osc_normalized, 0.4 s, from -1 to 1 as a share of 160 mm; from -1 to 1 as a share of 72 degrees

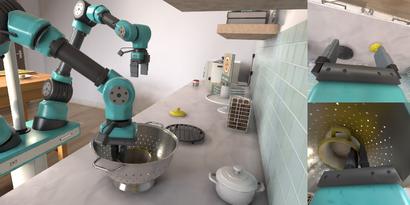R 695 -188 62, 5 -8 -100, -94 -35 -2, 9. L 520 272 239, 0 0 -100, 0 100 0, 94. Camera 971 -619 377, -37 89 -28, 92 39 5

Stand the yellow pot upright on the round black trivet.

[-0.038, 0.013, 0.231, 0.000, 0.000, 0.000, 0.99, 0.000, 0.000, 0.000, 0.000, 0.000, 0.000, -1.00]
